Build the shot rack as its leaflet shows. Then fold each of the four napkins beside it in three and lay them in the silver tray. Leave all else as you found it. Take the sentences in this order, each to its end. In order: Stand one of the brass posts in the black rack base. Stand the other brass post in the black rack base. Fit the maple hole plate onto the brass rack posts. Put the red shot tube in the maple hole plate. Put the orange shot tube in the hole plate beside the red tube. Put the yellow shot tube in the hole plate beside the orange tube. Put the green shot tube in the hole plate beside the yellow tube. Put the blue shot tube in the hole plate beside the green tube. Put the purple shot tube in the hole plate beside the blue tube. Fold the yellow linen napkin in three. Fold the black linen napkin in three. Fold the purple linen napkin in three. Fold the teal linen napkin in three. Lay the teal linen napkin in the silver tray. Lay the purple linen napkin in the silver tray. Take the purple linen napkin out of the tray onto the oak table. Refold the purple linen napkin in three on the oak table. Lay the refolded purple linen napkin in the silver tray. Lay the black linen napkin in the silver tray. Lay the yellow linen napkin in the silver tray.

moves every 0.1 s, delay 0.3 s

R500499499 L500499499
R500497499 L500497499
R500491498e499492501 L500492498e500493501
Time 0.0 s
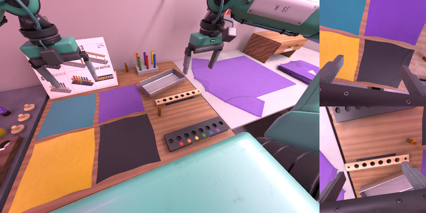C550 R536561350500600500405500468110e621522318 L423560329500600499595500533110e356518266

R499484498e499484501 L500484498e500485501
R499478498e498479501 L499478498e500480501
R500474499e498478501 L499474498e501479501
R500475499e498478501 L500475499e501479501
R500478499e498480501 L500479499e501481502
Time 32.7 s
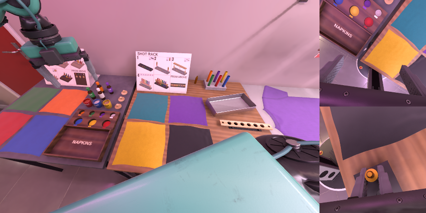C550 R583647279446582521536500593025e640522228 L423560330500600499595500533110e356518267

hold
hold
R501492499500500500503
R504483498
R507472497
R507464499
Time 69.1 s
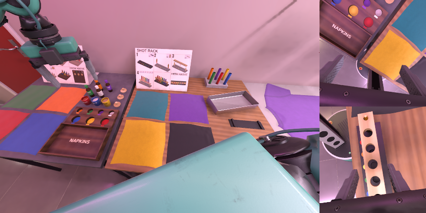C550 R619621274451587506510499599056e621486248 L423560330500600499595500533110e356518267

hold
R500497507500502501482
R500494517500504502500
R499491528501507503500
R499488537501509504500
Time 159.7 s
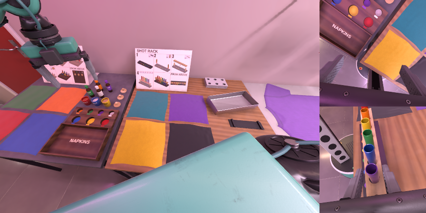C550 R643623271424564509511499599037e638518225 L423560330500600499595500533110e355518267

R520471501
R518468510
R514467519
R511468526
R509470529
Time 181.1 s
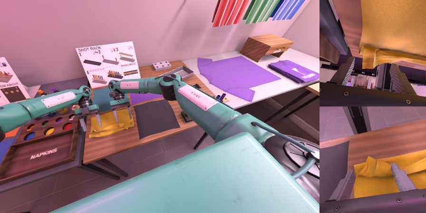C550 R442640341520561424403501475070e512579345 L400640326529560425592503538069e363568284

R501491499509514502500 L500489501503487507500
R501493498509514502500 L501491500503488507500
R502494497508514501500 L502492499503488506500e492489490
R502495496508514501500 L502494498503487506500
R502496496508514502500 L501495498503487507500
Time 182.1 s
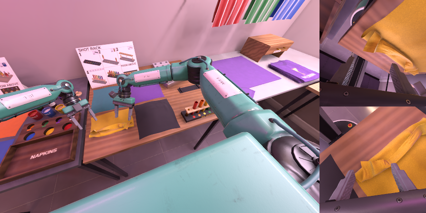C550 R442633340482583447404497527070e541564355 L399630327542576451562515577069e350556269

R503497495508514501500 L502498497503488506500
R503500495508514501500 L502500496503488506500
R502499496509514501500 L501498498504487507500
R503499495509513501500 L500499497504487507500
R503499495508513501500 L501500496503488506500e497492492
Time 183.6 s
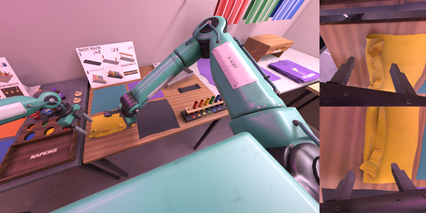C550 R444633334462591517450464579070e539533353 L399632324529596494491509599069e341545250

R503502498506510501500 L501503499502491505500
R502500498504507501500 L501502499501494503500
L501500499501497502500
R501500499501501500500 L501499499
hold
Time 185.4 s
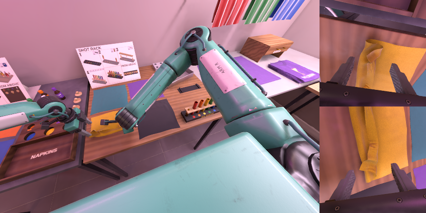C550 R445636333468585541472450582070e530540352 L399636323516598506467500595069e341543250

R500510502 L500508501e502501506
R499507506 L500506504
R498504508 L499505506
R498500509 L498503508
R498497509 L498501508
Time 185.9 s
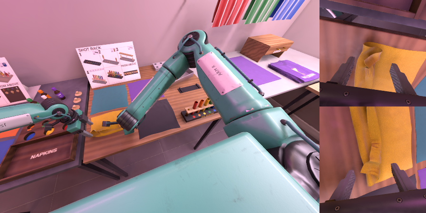C550 R444641335468585541472450582070e528542352 L398640324517598506468500595069e341544251

R498493508 L498500508
R498490506 L498500508
R498490505499500500500 L497499509
R499491505498500499500 L498499508
R500494504498500499500 L499499506
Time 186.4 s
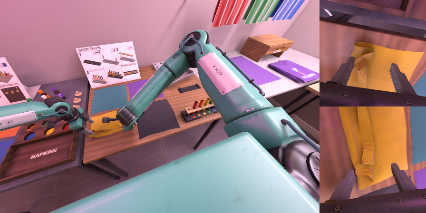C550 R443640340468585541472450582070e529542352 L397642329517598506468500595069e342545254

R500496503498500499500 L500499504
R500497501499500500500
R501498500
hold
hold
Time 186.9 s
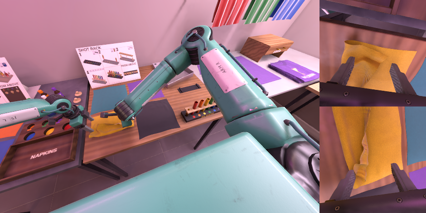C550 R442637342469587538472453584070e531539352 L396642333517598506468500595069e343546257

hold
hold
hold
R501499499500502500500 L499498502500500500496
R500498498499505500500e494498498 L498496504500500501500
R500498497498509499500 L497495508499500502496
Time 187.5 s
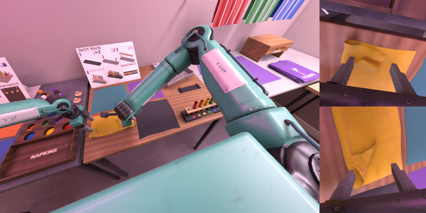C550 R442637342469587538472453584070e531539352 L396642333517598506468500595069e343546257

R500497497497512499500 L495493511
R500497496497514499500 L494493513500500502496
R500497496497515499500 L494494514500500502500
R499498496497515499500 L494495514499500502496e507496513
R499499496497514499500 L493497515499500502500
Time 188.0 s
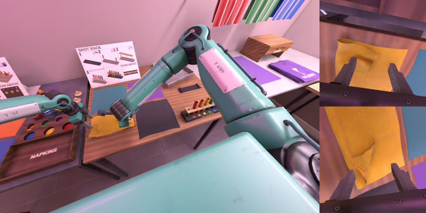C550 R441636341475588539484456588070e528539352 L393640337515599505467500595058e344545259

R500500496497514499500 L493498515499500502496
R500500495497515499500 L493499514499500502500
R500500496497514499500 L494499514500500502496
R500500496497513499500 L494500513500500502500
R500500497498510499500 L496500510500500502496
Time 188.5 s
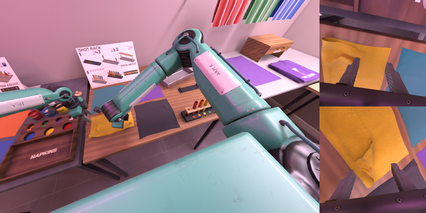C550 R441636339488591539509462592070e523541350 L389638345511599503468500595050e348544264

R500500498498507499500 L498499507500500502500
R501500499 L499498503500500501496
hold
L501499499500500500496
hold
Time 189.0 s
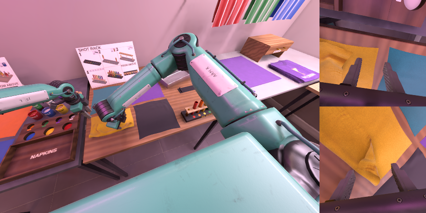C550 R440636338496593537525466590070e519544350 L387639351509600503468500595042e350545269

L502499500500500500496
R498499500500503500500
R495500501500505499500
R491503502500508498500
R489505503499509498500 L500499499
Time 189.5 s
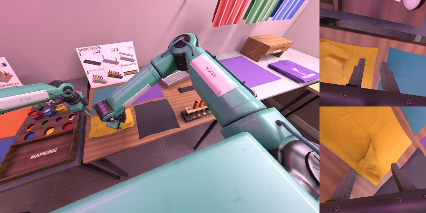C550 R440636338496593536526466590070e519544350 L387639351509600503468500595030e351545269

R493510504499507499500
R500513506e496507499
R507508512e504502502
R510501515e509501504
R512498517
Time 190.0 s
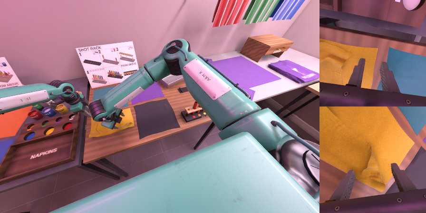C550 R436640340504594535537466586070e513547348 L387639351509600503468500595030e351545269

R511498517
R510499517499498500500
R509500517498496500500
R509501518497496501500
R508501517496496501500
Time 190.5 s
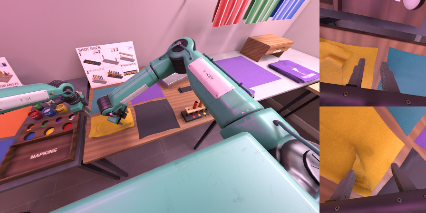C550 R440641349503594535537466587070e518547350 L387639351509600503468500595030e351545269

R508501517497495501500
R507501515497496501500
R506500511498497501500
R504500508498498500500
R502500504499498500500
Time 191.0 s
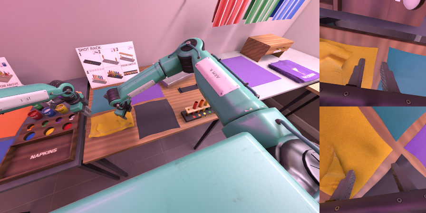C550 R445642358500595530529472591070e527548352 L387639351509600503468500595030e350545269

hold
hold
R500496496501502500500
R499494494501503499500
R496491490502503499500
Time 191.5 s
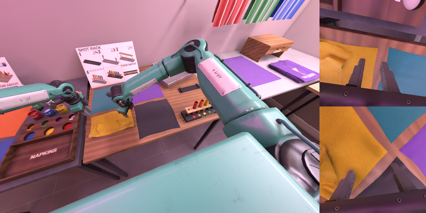C550 R446643361499596527527474593070e530549353 L387639351509600503468500595030e350545269

R494489488503504499500
R494488486504505498500
R493488485504506498500
R493489484503506498500
R493491483503506497500
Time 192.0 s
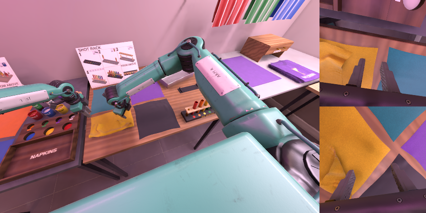C550 R443639357502595531532470590070e527547352 L387639351509600503468500595030e350545269

R492495483504507497500
R491499483504507498500
R491501483503507498500
R492503483503507497500
R494508487503505498500
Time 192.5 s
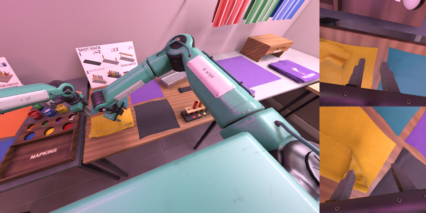C550 R438635348511593536541463583070e516544348 L387639351509600503468500595030e351545269

R496513492502503499500
R501516499
R505516504
R509509510
R513502514e509499505
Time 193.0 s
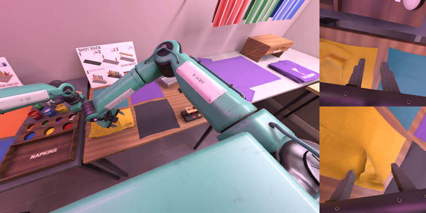C550 R434639342517590539547457577070e505547344 L387639351509600503468500595030e351545270

R514498516
R513497517
R512497518498499501500
R511497517497497502500
R509499517495494502500
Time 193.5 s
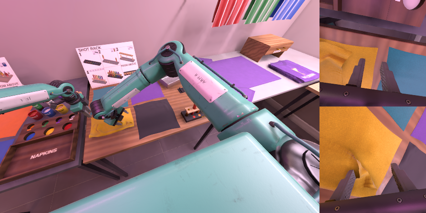C550 R439643348517590539547457577070e509548346 L387639351509600503468500595030e351545269

R508500517494492503500
R507501517493492504500
R506501516493493504500
R505501512495494503500
R504501508497496502500
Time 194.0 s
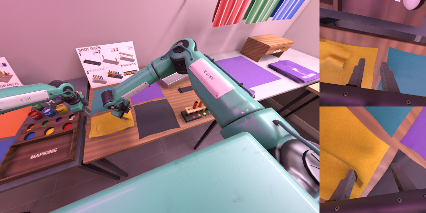C550 R445643358510594533541466585070e520548350 L387639351509600503468500595030e351545269

R503500503498498501500
hold
hold
R500497500499498500496
R499496501498495500500
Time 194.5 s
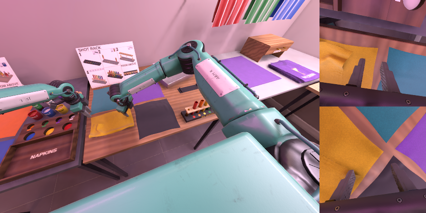C550 R446644363504596526535474590070e528550353 L387639351509600503468500595030e350545269

R498494502497492501496
R497492503496489501500
R497493503495487501496
R497495503495486501500
R496496504495486501496
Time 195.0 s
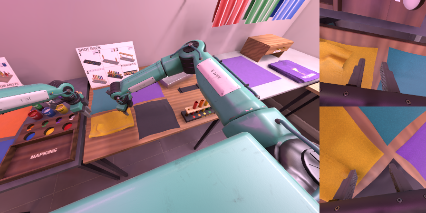C550 R445642364502597523526478594062e529550353 L387639351509600503468500595030e350545269

R496496504495486501500
R496497503495486500496
R496498503495486500500
R496499503495487501496
R497499503495487501500
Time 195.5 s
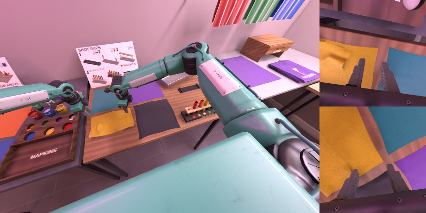C550 R443640366496599513501487599050e532552354 L387639351509600503468500595030e350545269

R497498503495487501496
R497499503496488501500
R498499502497490501496
R499499501497493500500
R500499500499497500496
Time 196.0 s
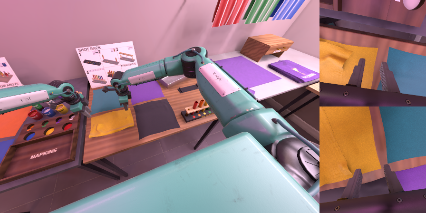C550 R440640368494600502476497597042e532556354 L387639351509600503468500595030e350545269

R501499499
R502499499500500500496
hold
hold
R501501500 L501501499500500501500
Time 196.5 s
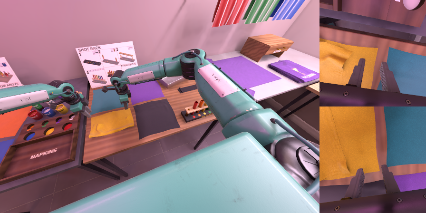C550 R440640369494600498468500595030e531558354 L387639351509600503468500595030e350545269

R502503500 L502504498
R502507499501500499500e494501499 L502508497500500502500
R503509499 L501510496499500502500e504503507
R503510498501500498500 L501512496499500502500
R503511499 L501512497500500503500
R503513498500500499500 L502514496
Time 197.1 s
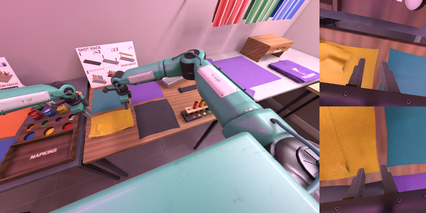C550 R440641369494600498468500595030e530557354 L387640350507600503468500595030e351546270

R502510500 L501511498500500501500
R501507499 L501509499
R501505499 L501505499
L501502499
hold
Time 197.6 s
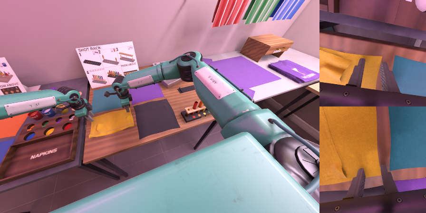C550 R441648369497600499468500595030e529560353 L387648349504600502468499595030e352548272

hold
R501501500500500500496 L501500500500500500496
hold
R502501499500500500496 L501501500500500501496
hold
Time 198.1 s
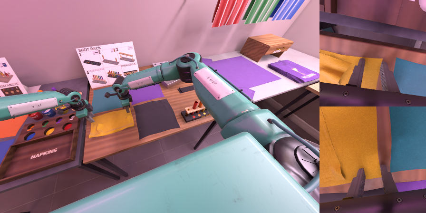C550 R440649369496600499468500595030e528561353 L387650349504600502468500595030e352549272

R502500499500500500496 L501500499500500500496
hold
R501500500500500500496 L501501499500500500496
hold
R502500499500500500496 L501500500500500500496
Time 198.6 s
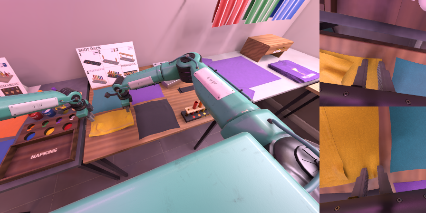C550 R440649369496600499468499595018e528561353 L387650349503600501468500595019e352549273

hold
R501500500500500500497 L501500499500500500497
hold
R501500499500500500497 L500500499500500500497
hold
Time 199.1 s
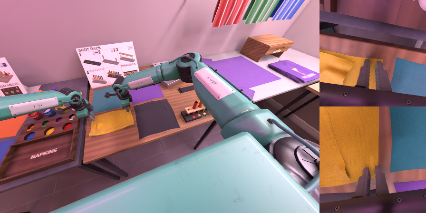C550 R441649369497600499468499595011e528561353 L387650349503600501468500595011e352549273

hold
hold
hold
R502500500500500500505
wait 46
L501496500
L500493500
L501493500
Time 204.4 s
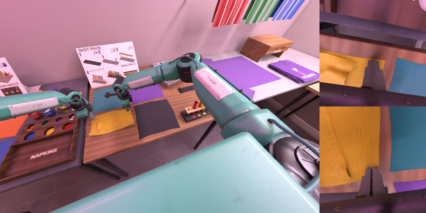C550 R441649369497600499468500595002e528561353 L387650349504600501468500595000e352549273

R501500499
hold
hold
L502498499500500501534
L502498498499500502500
hold
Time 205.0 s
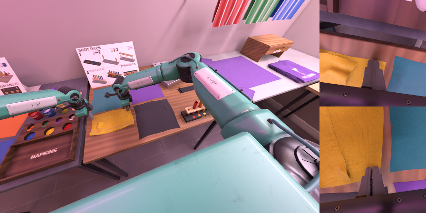C550 R441649369497600499468500595002e528561353 L387648349504600501468500595000e352548272

hold
L501501500
L501504500
L501504499
L501504499
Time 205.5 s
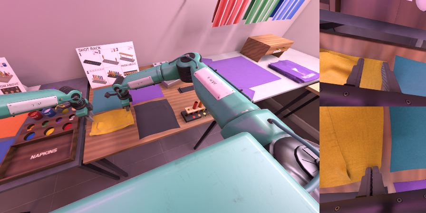C550 R441649369497600499468500595002e528561353 L387648349502600500468500595034e353548273

L501503499
hold
L501501499
hold
hold
L501501499500500500496
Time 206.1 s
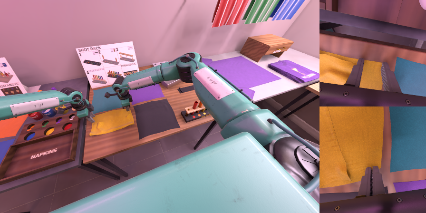C550 R441649369497600499468499595002e528561353 L387650349502600500468500595034e353549274

hold
L501501499500500500496
hold
L501501499500500500496
hold
L501501499500500500496
hold
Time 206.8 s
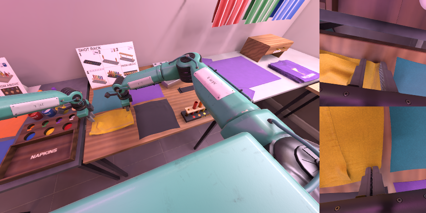C550 R441649369497600499468499595002e528561353 L387650349502600500468500595026e353549274

L501501499500500500496
hold
L500501499500500500496
hold
L501501499500500500497
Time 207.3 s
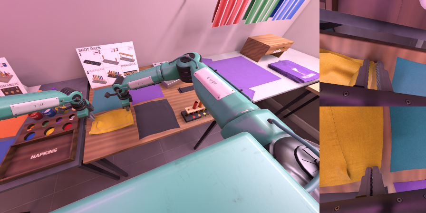C550 R441649369497600499468499595002e528561353 L387650349502600500468501595014e353549274

hold
L501501499500500500497
hold
hold
hold
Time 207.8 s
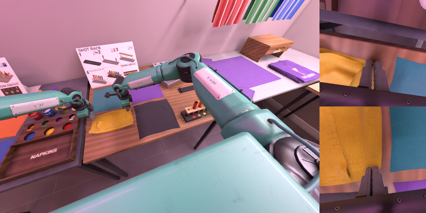C550 R441649369497600499468499595002e528561353 L387650349502600500468500595005e353549273

hold
L501501499500500501505
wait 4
R501498499501500501500 L501500499501500500500
R501496499502500501500 L501498499502500501500
R502492499504500502500 L501494498504500501500
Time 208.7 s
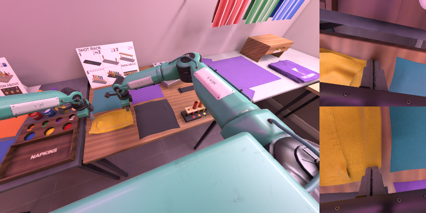C550 R441649369497600499468499595002e528561353 L387650349502600500468500595002e353549274

R502488497505500502500 L501491497506500502500
R503486495507500503500 L502488496507500503500
R503486493508500503500 L503487495508500503500e493496488
R504486492508500503500 L504488494508500503500e491499485
R504488490508500503500 L504489493508500503500e491501485
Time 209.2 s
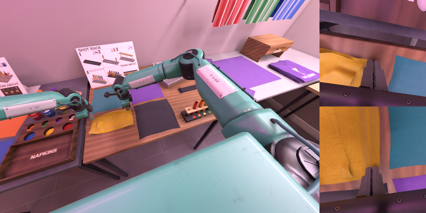C550 R441646368495600505468494594002e530558353 L387648348500600506468494594002e351547271

R505489489508500503500 L504490492509500503500
R506491487508501503500 L504492490509500503500
R507493487508501503500 L505493489509500503500
R507495486508500503500 L505494489508500503500e492506485
R506497486508500503500 L506496489508500503500e491513484
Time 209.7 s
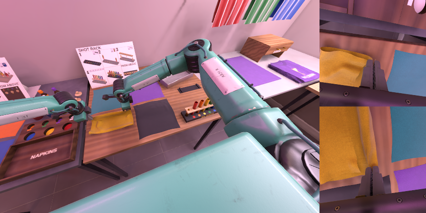C550 R442639363489597522469476592002e534549354 L389642345495597523469476592002e347546263

R506500485509500503500 L506498488508500503500
R506502485509500502500 L505499488509500503500
R507504486508500503500 L505500488509500503500
R506506487508500503500 L506502489509500503500
R506508488508500503500 L505504489508501503500
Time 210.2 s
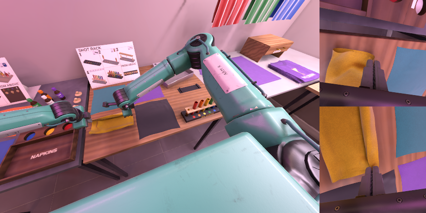C550 R445638356484591537471460587002e535545354 L391641339490592538470460587002e342549254

R505508490507500502500 L504505491507500502500
R504508492506500502500 L503504492506500502500
R503506494505500502500 L504503495505500502500
R503504496504500501500 L503502496504500501500
R502502498
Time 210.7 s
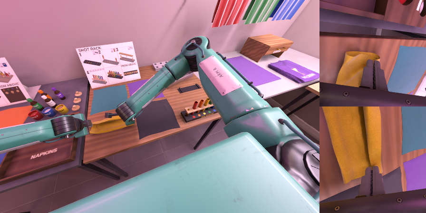C550 R447642350480584549473447580002e532547354 L392643334486584552472447580002e339554248

hold
hold
hold
R501499500500500501500
hold
hold
